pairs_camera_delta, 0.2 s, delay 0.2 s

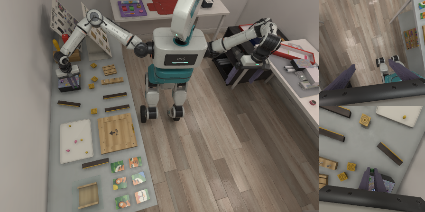R -592 -142 1222, -10 52 85, -89 33 -31, 15. L 439 -137 953, -10 51 85, -99 4 -15, 128. Base. Camera 1121, 10 -51 -85

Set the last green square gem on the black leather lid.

R: position x=-17 y=-42 z=+23 rotation rx=-0.8 ry=+5.1 rz=+8.6 grip=-2 | L: position x=+0 y=+0 z=+0 | base forward=+0 left=+0 turn_left=+0.0
